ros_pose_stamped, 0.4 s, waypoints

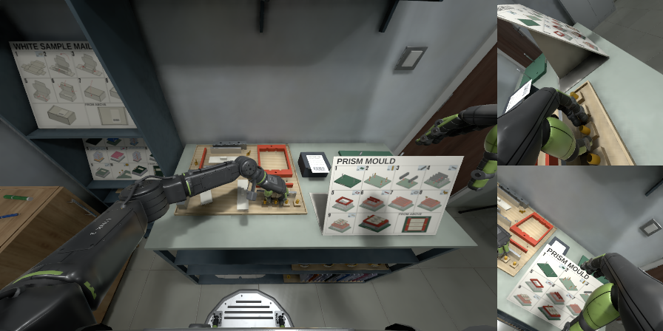R 331 -380 1210, 0 0 -100, 100 1 0, 96, tips 15 -12 123, 21 106 124, 4 106 125, -13 107 122, -28 104 102. L 472 -112 844, 0 -9 -100, 0 100 -9, 22, tips 15 -28 125, 24 -65 126, 6 -65 125, -10 -40 66, -21 -39 59. Base. Head 0 46. Camera 103 -3 1429, 70 0 -72, 0 -100 0
right_pose: {position: {x: 0.3306, y: -0.3801, z: 1.2102}, orientation: {x: 0.704, y: 0.710, z: 0.002, w: 0.001}}
right_gripper: {position: 0.0960}
right_thumb: {thumb_x: 0.0149, thumb_y: -0.0120, thumb_z: 0.1231}
right_index: {index_x: 0.0211, index_y: 0.1057, index_z: 0.1242}
right_middle: {middle_x: 0.0039, middle_y: 0.1063, middle_z: 0.1253}
right_ring: {ring_x: -0.0125, ring_y: 0.1067, ring_z: 0.1216}
right_little: {little_x: -0.0281, little_y: 0.1044, little_z: 0.1022}
left_pose: {position: {x: 0.4716, y: -0.1119, z: 0.8437}, orientation: {x: -0.002, y: 0.999, z: -0.046, w: 0.001}}
left_gripper: {position: 0.0224}
left_thumb: {thumb_x: 0.0151, thumb_y: -0.0279, thumb_z: 0.1245}
left_index: {index_x: 0.0237, index_y: -0.0654, index_z: 0.1256}
left_middle: {middle_x: 0.0061, middle_y: -0.0651, middle_z: 0.1250}
left_ring: {ring_x: -0.0097, ring_y: -0.0402, ring_z: 0.0656}
left_little: {little_x: -0.0212, little_y: -0.0388, little_z: 0.0595}
base: {forward: 0.0000, left: 0.0000, turn_left: 0.000}
head: {pan: 0.000, tilt: 0.800}

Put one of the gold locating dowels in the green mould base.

right_pose: {position: {x: 0.3309, y: -0.3802, z: 1.2099}, orientation: {x: 0.707, y: 0.707, z: 0.000, w: -0.001}}
left_pose: {position: {x: 0.4719, y: -0.1123, z: 0.8405}, orientation: {x: 0.003, y: 0.999, z: -0.042, w: 0.001}}
left_gripper: {position: 0.0218}
left_thumb: {thumb_x: 0.0151, thumb_y: -0.0280, thumb_z: 0.1245}
left_index: {index_x: 0.0239, index_y: -0.0656, index_z: 0.1257}
left_middle: {middle_x: 0.0061, middle_y: -0.0653, middle_z: 0.1255}
left_ring: {ring_x: -0.0097, ring_y: -0.0404, ring_z: 0.0663}
left_little: {little_x: -0.0208, little_y: -0.0389, little_z: 0.0600}
base: {forward: 0.0000, left: -0.0001, turn_left: 0.000}
head: {pan: -0.002, tilt: 0.800}
